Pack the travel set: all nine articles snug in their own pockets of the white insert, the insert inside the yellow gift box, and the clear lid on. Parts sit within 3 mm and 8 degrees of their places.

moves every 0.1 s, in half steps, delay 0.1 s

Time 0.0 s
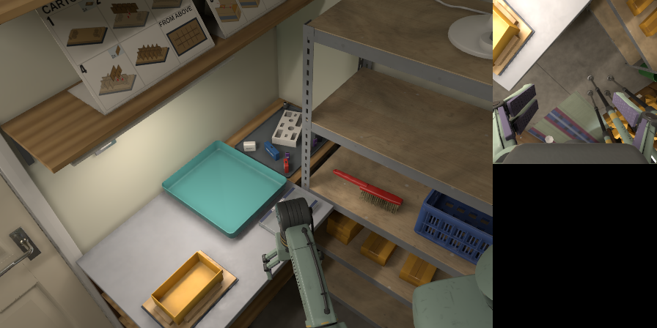C545 R507752401500600500600500510120e531732324

hold
R507504508500502500500e504490500
R522508519500506500500e503488504
R543516536500514500500e496494514
R558522551500520500500e488500525
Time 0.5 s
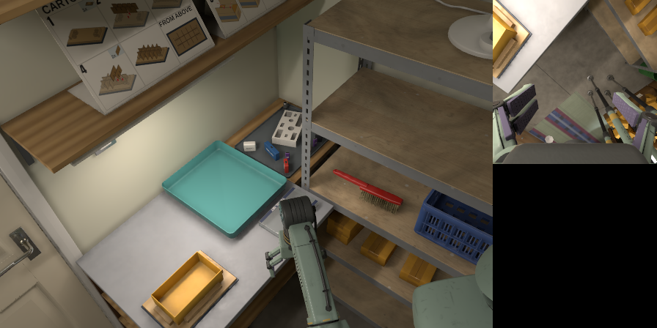C545 R510753403500600500600500507120e532730324

R569526561500522500500e484502534
R573528565501522498500e482500542
R575528566501522498500
R573528565501522498500
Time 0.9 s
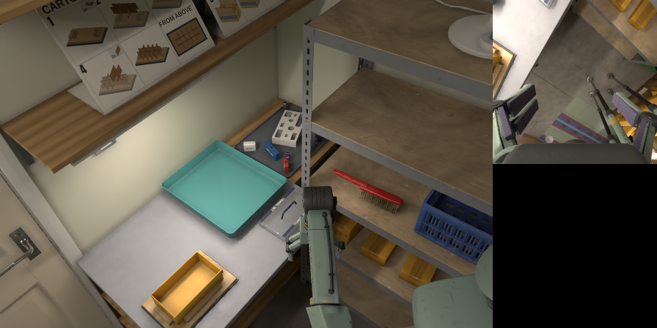C545 R525758416500600500600500490120e529730331

R575528566500524500500
R571528565500524500500e486496562
R573528565503524499500e489494566
R575528566503524499500e488500572
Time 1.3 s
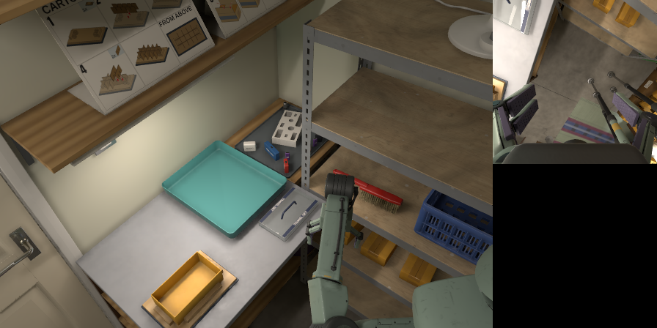C545 R540764431499600499596500473120e525730344

R572528567501522498500e491500580
R573528565501522498500e496498580
R571526565501522498500e499498581
R570526562502522501500e504500581
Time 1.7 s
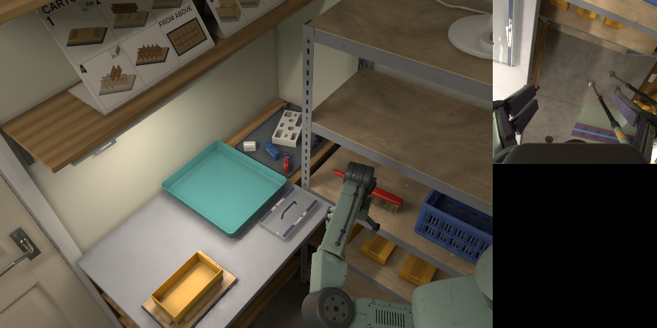C545 R556770445500600499590500457120e523729361

R559522552502518501500e505502569
R544516538503514499500e505506551
R525510523501508498500e503504530
hold
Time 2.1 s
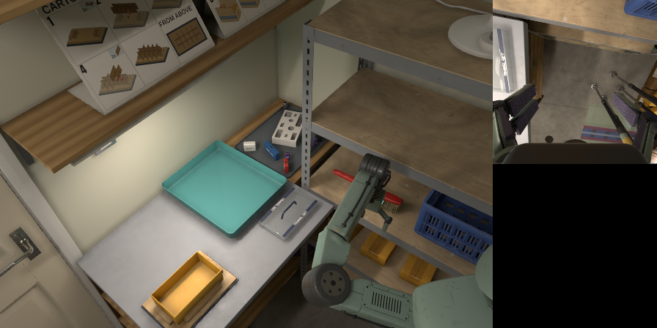C545 R567775455500600500584500446120e524729376

R501500503
hold
hold
B502501501
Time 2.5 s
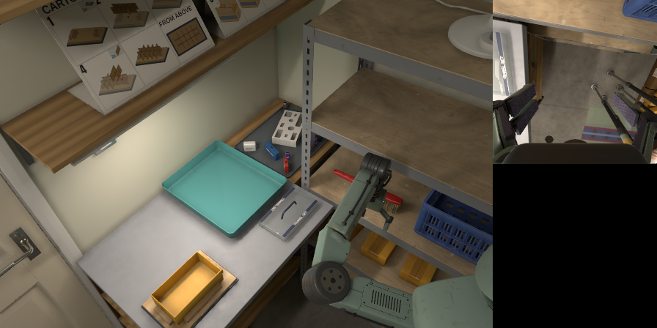C545 R568775455500600500584500446120e525730378

B508503502
B516506504
B524509506
B531512508
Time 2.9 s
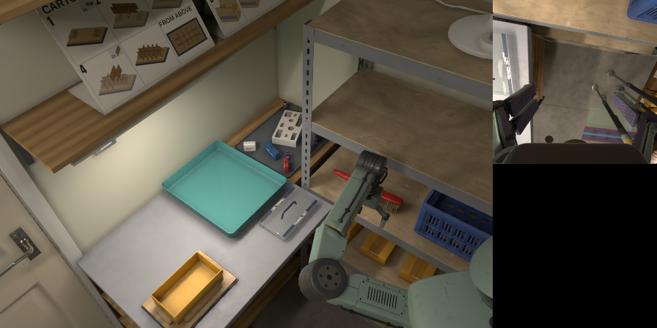C545 R565775459500600500585500447120e523730380

B538514510
B544517511
B551519513
B555521514
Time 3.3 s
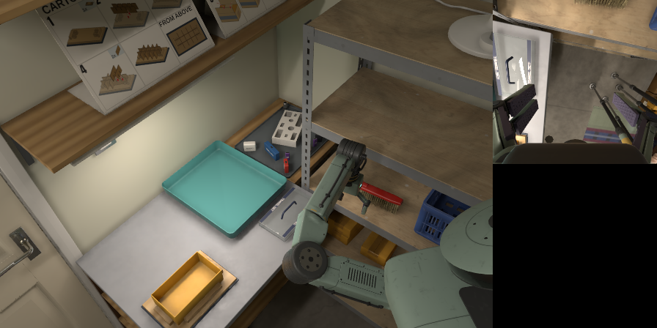C545 R552775474500600500586500449120e513730392

B558522515
B562524516
B566526517
B567526517
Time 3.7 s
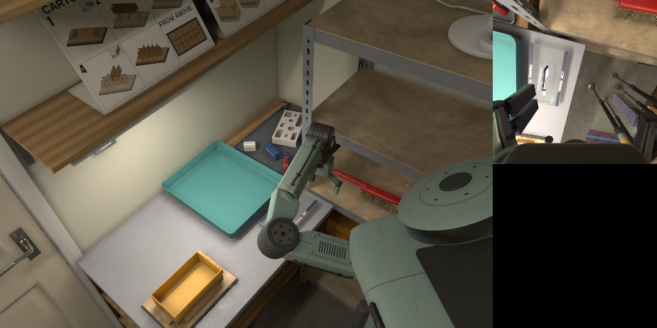C545 R532775495500600500588500453120e497730412

B568526517
B566526517
B565525517
B564525517
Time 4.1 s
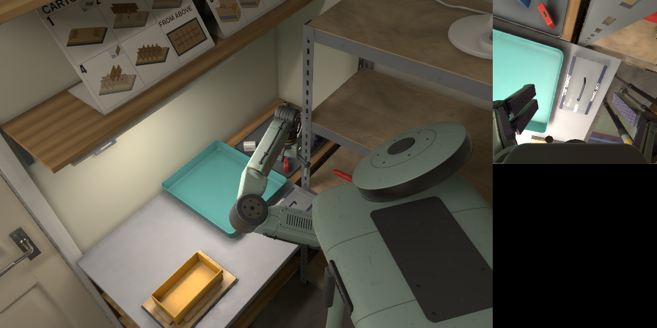C545 R508775518500600500591500458120e478730433

B561523516
B556522514
B552520513
B547518512
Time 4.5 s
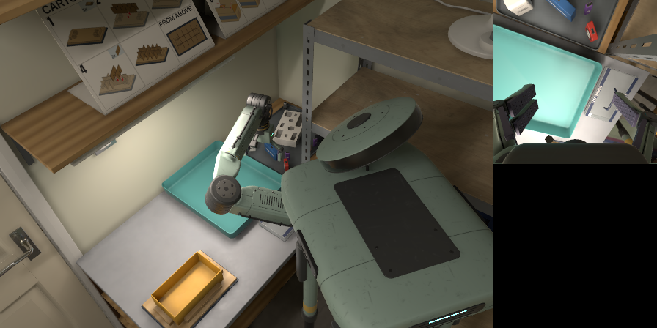C545 R486775537500600500593500462120e459730451

B540515510
B533512508
B526510507
B518507505
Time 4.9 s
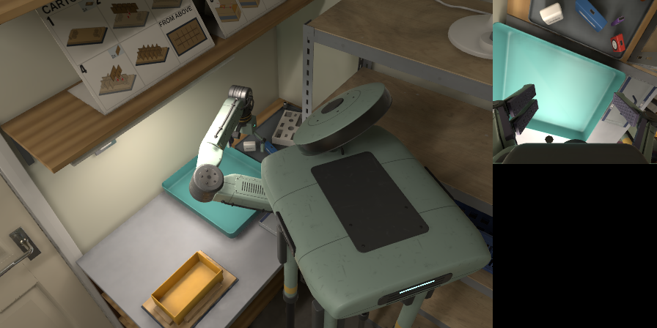C545 R472775550500600500594500465120e446730464

B511504503
hold
hold
hold
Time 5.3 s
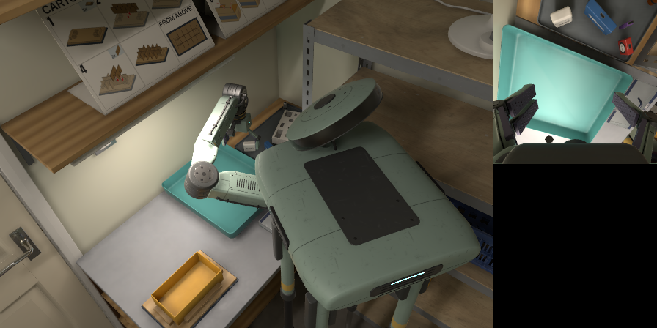C545 R468775552500600500594500466120e442730467

hold
hold
R514506507500510500460
R532514513500524500460
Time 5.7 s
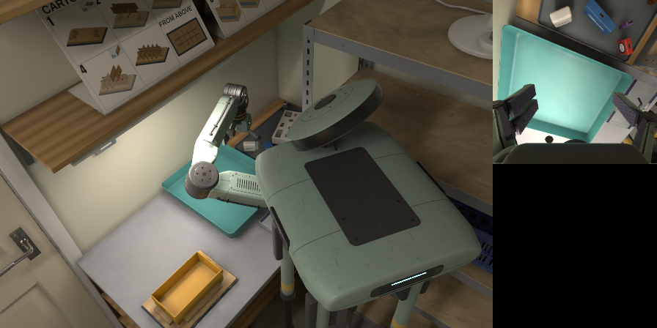C545 R468775552500600500594500465120e443730467

R551526519500540500460
R565532526500550500460e495518553
R574536530500556500460e499518564
R578536532500558500460e501520569
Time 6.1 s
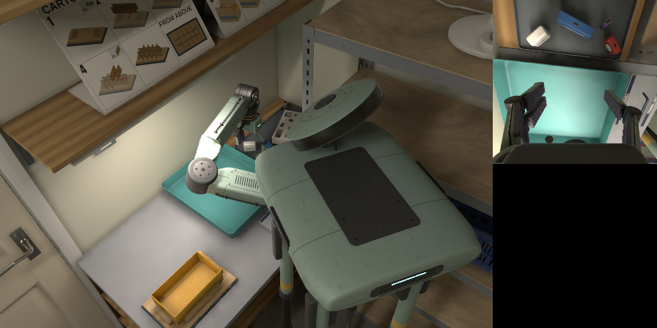C545 R480781557500600500579500438094e441733475

R576536531500558500460e504526572
R577534529501558498460e508524572
R577536529501558498460e512522572
R576536531501558498460e516522574
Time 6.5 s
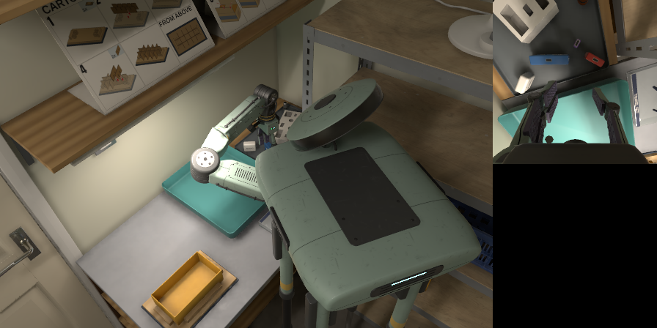C545 R496788564500600499545499411057e442737490

R570534529500554500500e521522574
R561530524500548500500e519520562
R544520519501534498500
R530512512501522498500
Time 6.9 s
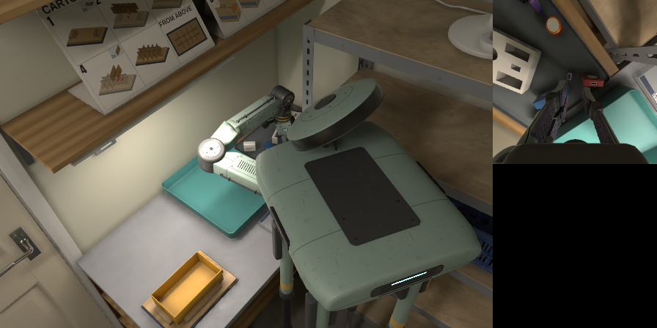C545 R510795569500600499509499400022e446742506

R517508506501512498500
hold
R502502501
R500500500500500500500
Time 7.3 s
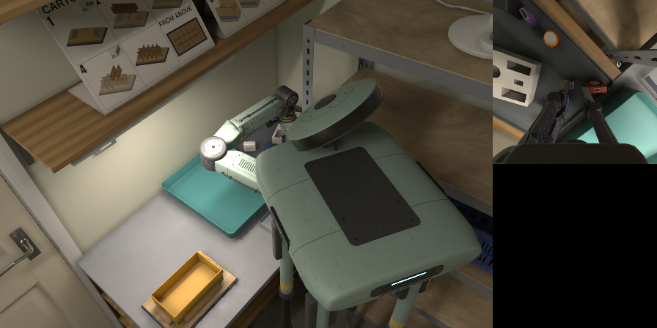C545 R513797571500600499501499400022e448744510

hold
R500500500
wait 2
R498514504502502501500
R498528508502504501500
R498536508502504501500
R499534506502504501500
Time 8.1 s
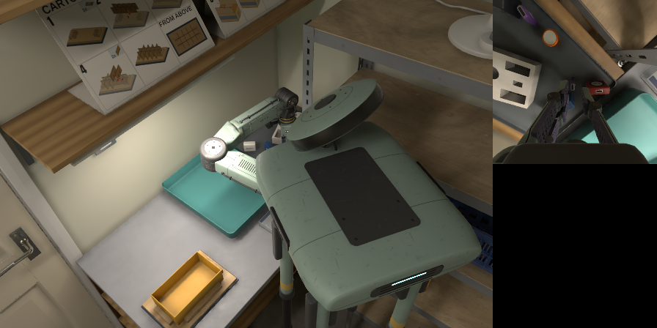C545 R513800571500600500500500400022e447745510

R498532504e496510498
R499530502500502500486
R500520500
R500508500
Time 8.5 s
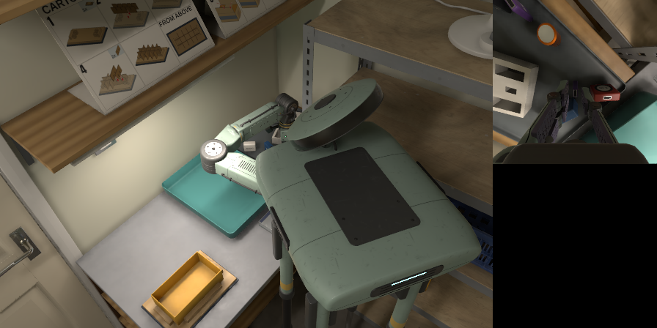C545 R513807572500600500498500400021e447748511

hold
hold
hold
R500500500500500500497
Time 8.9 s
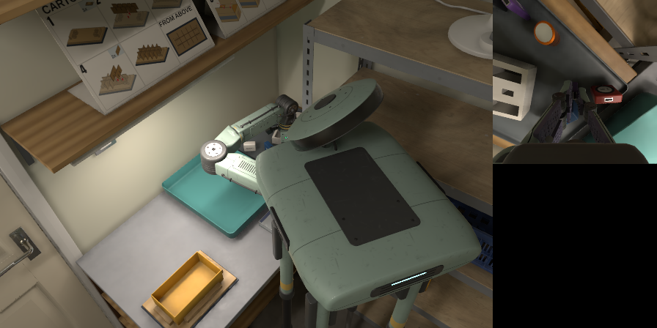C545 R513808572500600500497500400009e447749511

hold
hold
R500480500
R500460500
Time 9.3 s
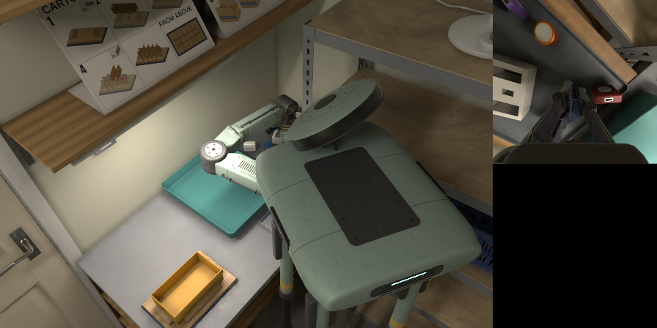C545 R513808572500600500497500400009e447749511

R501442498
R501438503500498500500e505466498
R503452517500490500500
R508474535500480500500
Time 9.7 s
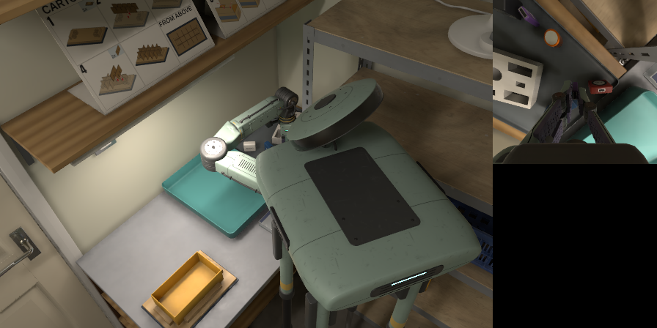C545 R513797572500600500498500400009e448744510

R514488560500466500500
R518492579500456500500e540484556
R520494589500452500500e548484562
R519496591500450500500e551488561
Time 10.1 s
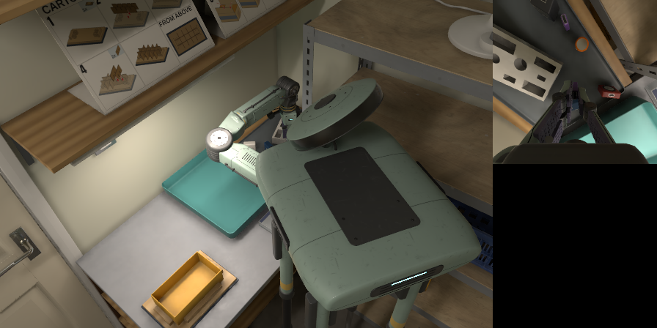C545 R516793584500600500521500402009e454740519

R519498591502450501500e551492557
R520498593502448501500e557492558
R521500592503448499500
R520502593503448499500
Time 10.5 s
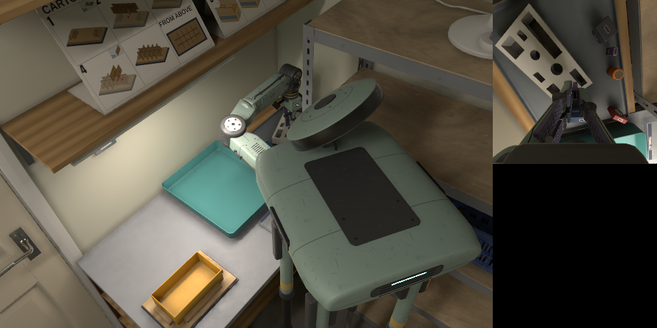C545 R520792603500600499554499416009e465738532

R521504592502448501500
R520504589502450501500
R518504584504454502500e574504546
R514504573504458502500e572504540
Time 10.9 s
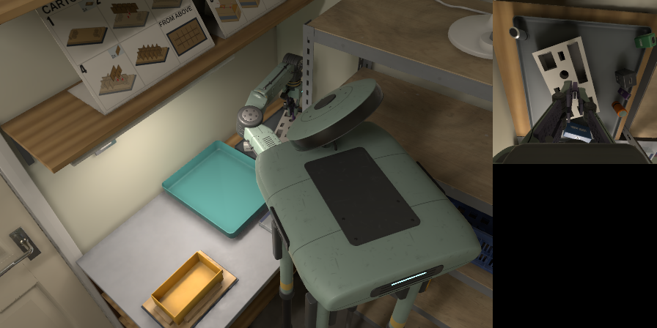C545 R524792623500600499582499442009e481740545

R512504554502470501500e559506530
R507506537502480501500
R503504521502488501500
hold
